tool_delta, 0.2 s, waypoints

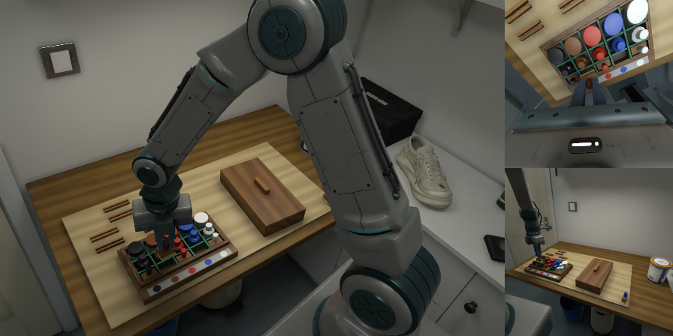R -128 668 514, 0 100 0, 97 0 26, 12. Base. Camera 787, 6 65 76, 100 -9 0

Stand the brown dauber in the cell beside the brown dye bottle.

R497497521500500502496 B500500500
